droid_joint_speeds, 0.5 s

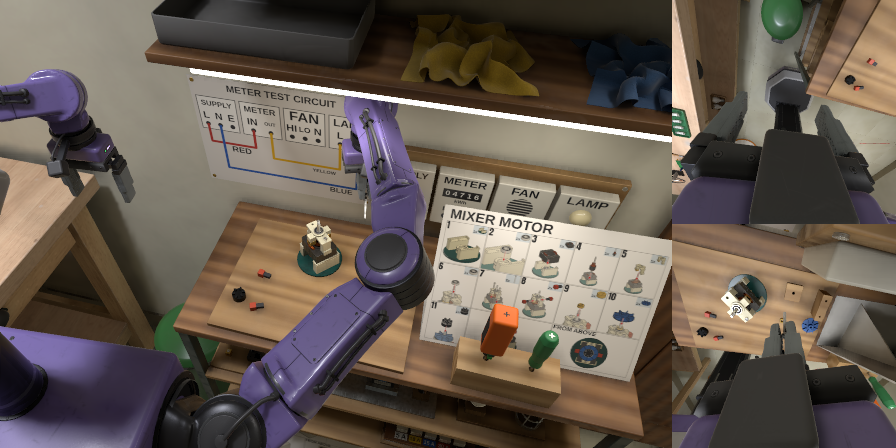R joints 119 42 62 64 -30 -114 38, 606 -351 234, 0 -1 -100, 28 -96 1, 8. L joints 158 20 37 99 -3 -91 66, 465 135 294, 0 0 -100, 0 -100 0, 94. Torso joints 745. Base. Camera -128 -403 947, 66 10 -74, 16 -99 0

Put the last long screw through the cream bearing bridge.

[-0.17, -0.23, 0.14, 0.15, -0.13, 0.19, -0.36, 1.00, 0.00, 0.00, 0.00, 0.00, 0.00, 0.00, 0.00, 0.00, 0.000, 0.000, 0.000, 0.000]
